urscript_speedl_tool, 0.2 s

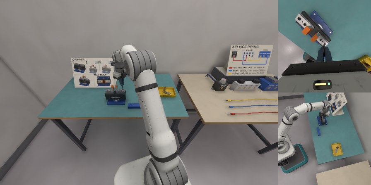R -138 486 657, 0 100 0, 62 0 79, 4. Base. Head -17 41. Camera 669, 0 66 75, 100 0 0

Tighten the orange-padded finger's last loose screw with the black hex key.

speedl(in_tool([0.001, 0.002, -0.019, 0.00, 0.00, 0.81]), a=5)
rq_move(254)
set_base([0.000, 0.000, 0.00])
set_head([0.00, 0.00])
